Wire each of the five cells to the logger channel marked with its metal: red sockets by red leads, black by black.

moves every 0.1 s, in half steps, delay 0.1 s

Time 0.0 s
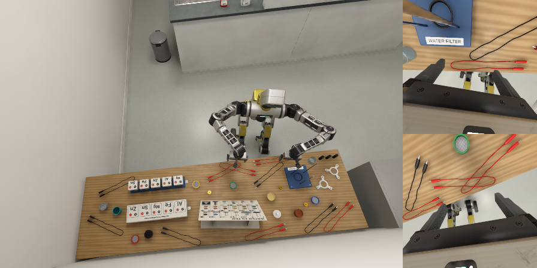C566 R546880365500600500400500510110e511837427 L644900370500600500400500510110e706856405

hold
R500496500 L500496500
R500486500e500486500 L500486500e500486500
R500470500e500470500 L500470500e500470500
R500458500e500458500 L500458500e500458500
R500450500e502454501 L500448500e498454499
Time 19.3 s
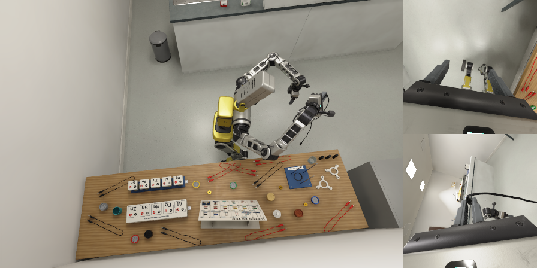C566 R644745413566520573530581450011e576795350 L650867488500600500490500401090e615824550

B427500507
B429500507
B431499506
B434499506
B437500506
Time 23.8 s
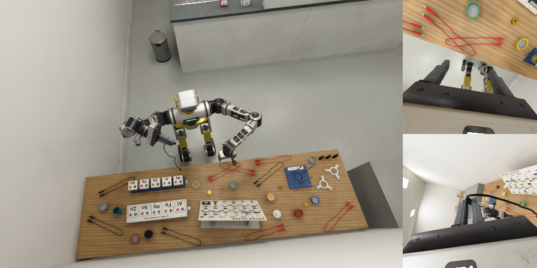C566 R452746347589520458461581457011e372795394 L525867363500600500402500481090e574824414

R502500501 B500500467
B500500474
L501500502 B500500481
B500500489
R502500499
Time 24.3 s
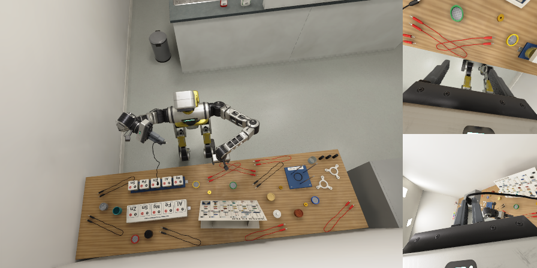C566 R442746349585520450457581460011e367795402 L516867358500600500401500489090e570824405

hold
hold
hold
hold
hold
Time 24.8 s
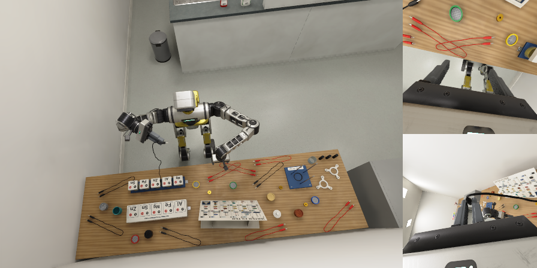C566 R442746348585520451457581460011e367795402 L517867358500600500401500489090e570824405

hold
L496500499500502500500
L478502490493510502500
L441508473484526506500
L394512457470548510500
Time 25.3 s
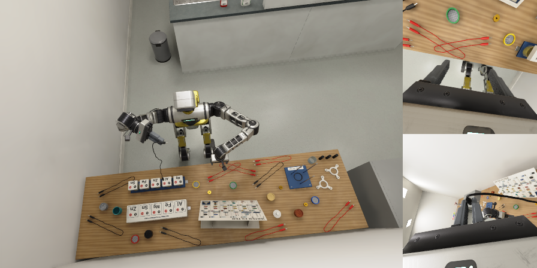C566 R442746348584520450457581460011e367795402 L511868355498600494400498498090e568824402

L346510450460568516500
L306502460452584522500
L285492483449590525500e425516443
L285482510449588527500
L311474530455576527500
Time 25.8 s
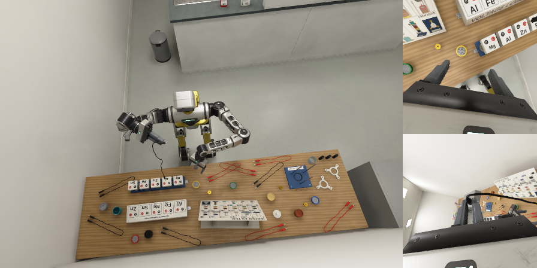C566 R442746348584520450457581460011e367795402 L462867349465588468426495567090e550828388

L357474536466558524500
L415480528479536517500
L465490513
L493498504497504503500
L500500500
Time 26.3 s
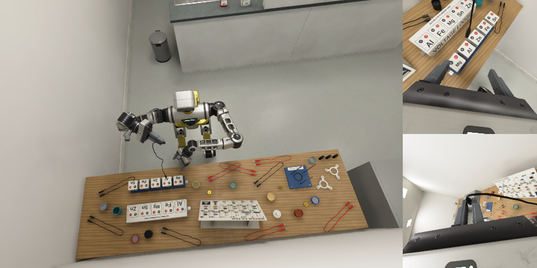C566 R442746348585520451457581460011e367795402 L441863355445577467449500586090e542831384

hold
hold
hold
hold
hold
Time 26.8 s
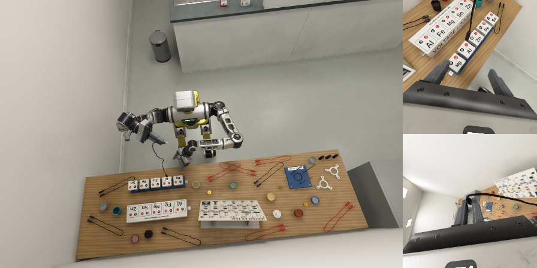C566 R442746348585520450457581460011e367795402 L441863355445577467449500586090e542831384

hold
hold
hold
hold
hold
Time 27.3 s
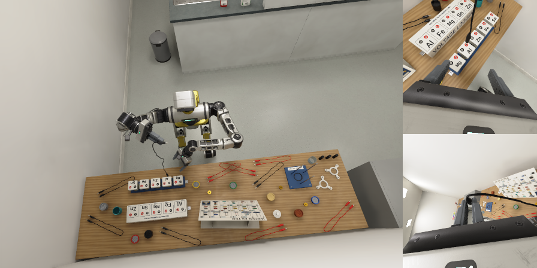C566 R442746348585520450457581460011e367795402 L441864355445577467449500586090e542831384

hold
hold
hold
hold
hold
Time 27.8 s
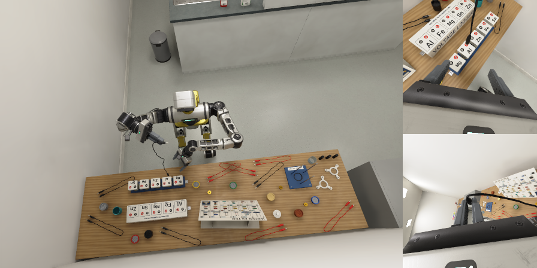C566 R442746348585520450457581460011e367795402 L441864355445577467449500586090e542831384

hold
hold
hold
hold
hold
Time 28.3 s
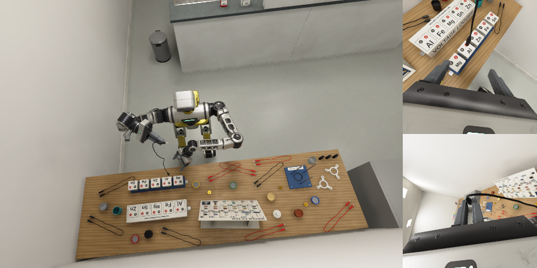C566 R442746348585520450457581460011e367795402 L441863355445577467449500586090e542831384

hold
hold
hold
hold
hold
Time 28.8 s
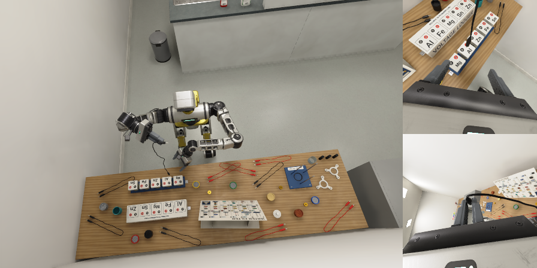C566 R442746348585520450457581460011e367795402 L441863355445577467449500586090e542831384

hold
hold
hold
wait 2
L487512486498500499470
L472524473495500496500
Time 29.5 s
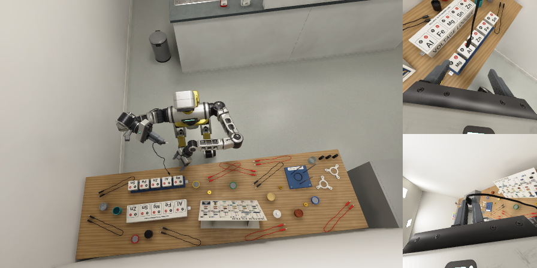C566 R442746348585520450457581460011e367795402 L441864354445576466449501586085e541831384

L464532467493500496500
L460530464492500498480
L464524467494500498500
L466518472
L468512474498500499500
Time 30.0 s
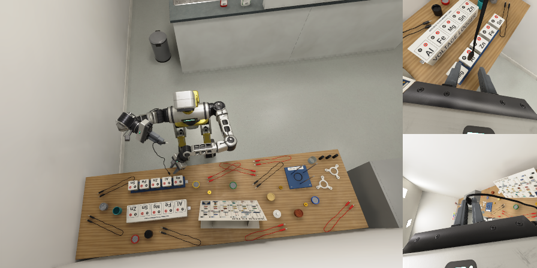C566 R442746348584520450457581460011e367795402 L431871345447576463449506586040e530834381

L470508475
L471504477
L472504480
L482502489
hold
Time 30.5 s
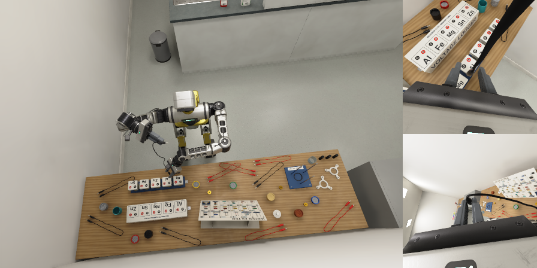C566 R442746348584520450457581460011e367795402 L424873340447576463449507586040e522836379

L500498500
hold
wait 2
L505500504
L509498507500498500460
hold
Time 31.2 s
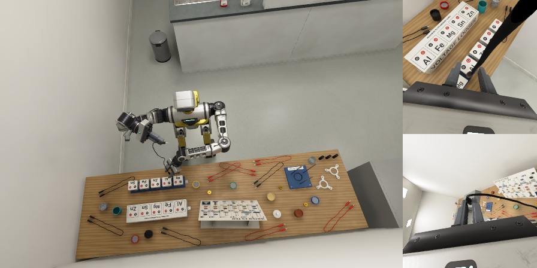C566 R442746348585520451457581460011e367795402 L424873340447576462449507586040e523835379

hold
hold
hold
hold
R505520476500502506500 L525494499500494500500
R510544451499506510500 L552488498502488501500
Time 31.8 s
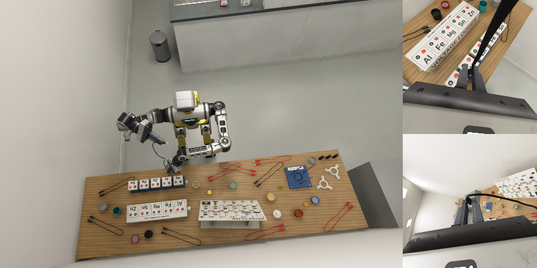C566 R442746348584520450457581460011e367795401 L425872341447576462448507585011e525835380

R517570424499510516500 L577482499504484501500
R517582411498512520500 L589480500504480501500
R516594407499510525500 L598478501503478503500
R515598409499510525500 L599478501504478501500
R514604413499510527500e518516474 L598478501504478501500
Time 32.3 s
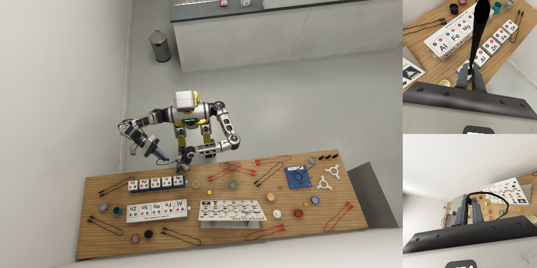C566 R446766327575534444440572464011e371800393 L447867340453576455434504575011e544832385

R511606418499508527500e517516476 L598478501504478501500
R507610423499506527500 L598478501504478501500
R506612427498504529500 L593478501504478501500
R504616435498504530500 L579482501504482501500
R502620440498502530500 L560486502502486501500
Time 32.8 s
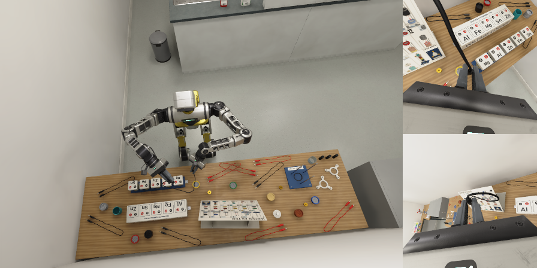C566 R448795306561551439422554467011e376806386 L473861340462577449420500560011e561830395

R501622444500500531500 L533492501
R500624450499498533500e522524475
R498626456499496533500e521522479
R496626462497494532500
R494624469499492533500
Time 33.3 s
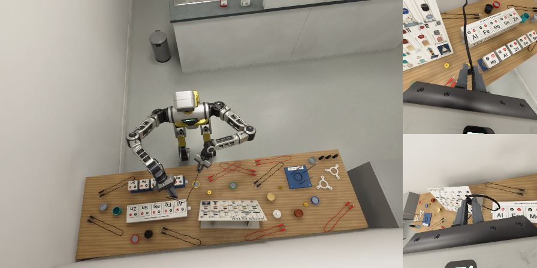C566 R448829292544566439411528465011e381813379 L479860341464577448418500557011e564830397

R494620476499492533500
R493618481500492529500
R494616486499492525500
R494608490499494518500
R498600493499496512500
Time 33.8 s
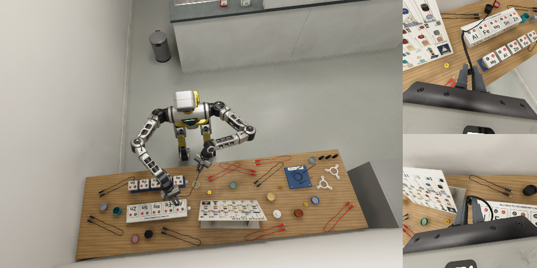C566 R447860286530575441409504458011e384823374 L479860340464577448418500557011e564830397

R501596498500498506500
R500594500501498502500e502530492
R498594499
R500590500
R499582502
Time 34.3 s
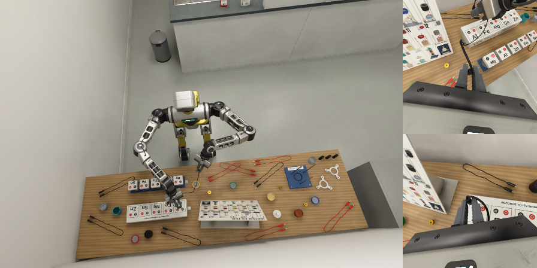C566 R446886286528577442410500457011e385832371 L479860341464577448418500557011e564830397

R499566502
R500538500 L500500500
R500514500
hold
hold
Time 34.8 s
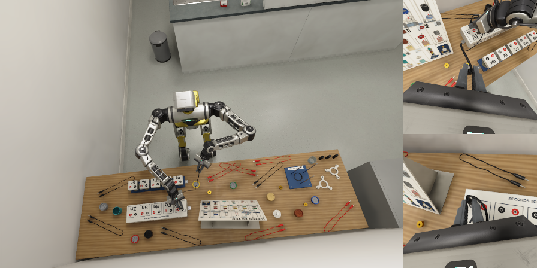C566 R447897286528577442410500457011e386837371 L479860340464577448418500557011e564830397

hold
R500510500
R500522500
R500528500
R502522501
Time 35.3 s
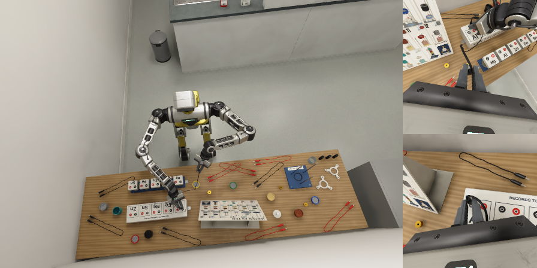C566 R446900286528577442410500457011e386838370 L479860340464577448418500557011e564830397

R502516501
R500514500
R500514500502500501500
R500514500
hold
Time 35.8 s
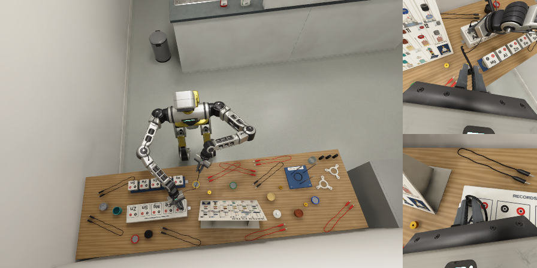C566 R447905286528577443410500457011e387840370 L479860340464577448418500557011e564830397

hold
hold
R499504502
R499508502
R499518502
R498526501
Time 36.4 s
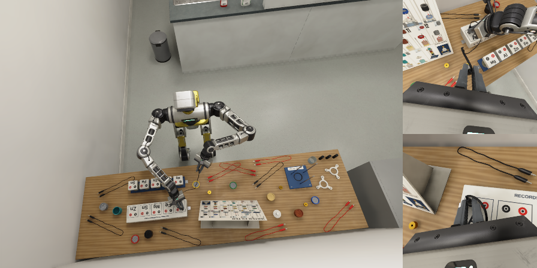C566 R447906286528577442410500457011e387841370 L479860341464577448418500557011e564830397

R498530501
R497530503
R497530503
R498528501503500503500
hold
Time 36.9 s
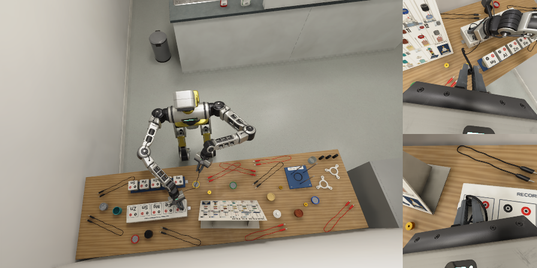C566 R447908286529576441410500457011e387843370 L479860341464577448418500557011e564830397

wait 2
R498510501
R498500499503500503512 L501500498
hold
R500496500
hold
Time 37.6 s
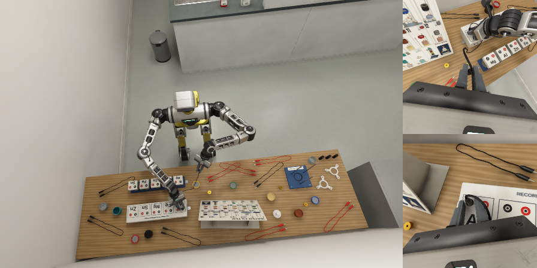C566 R446908286527577442410500457023e387842370 L479860340464577448418500557011e564830397

R499496502
R494480513
R487460523 L496500499
R487440525 L472504496
R487426523 L444510491
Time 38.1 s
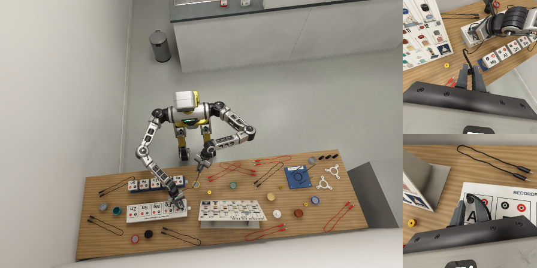C566 R445903289527577442410499457023e382837372 L478860340464577448418500557011e562830396

R488408520e472446519 L419516483
R484392518e471444523 L404516481
R468388518502504501500e465446529 L395518481
R444394515502508501500e457454534 L393518480
R420406511500512500500e449464540 L393518480
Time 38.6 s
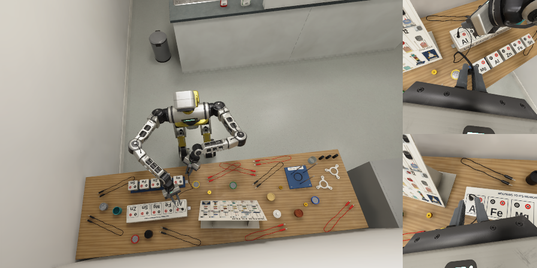C566 R439876295526577442409499458023e373823379 L454864336464578448418500557011e540829384

R405418506500514500500e444476542 L395518481
R396428506500514500500e446484543 L398520479
R397434504500514500500e453488541 L400524480
R416450503500512500500e466492532 L413538484
R439464502500510500500 L433552487
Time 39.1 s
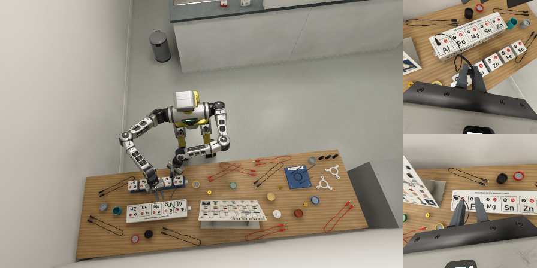C566 R414856297519577439405500470023e360819389 L427870331464578448418500557011e514832380

R469482500 L461568491
L483576495
L495572496
L500560500
L501536502
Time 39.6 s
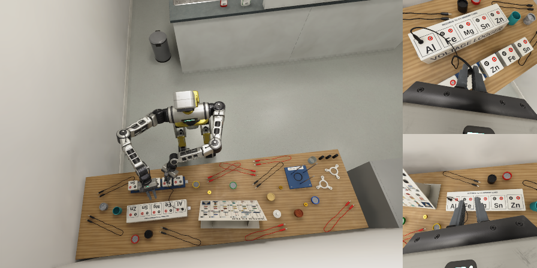C566 R408853297517577438404500473023e359819391 L419888329464577448418500557011e508841379

L500512500
hold
hold
hold
L501512502
L501522502502498499500
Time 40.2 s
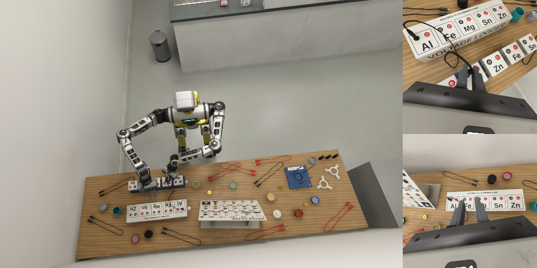C566 R408853297517577438404500473023e359819391 L419891330464577448418500557011e508842379

L501526502
L499520502
L500516500
L500514500
L500514500
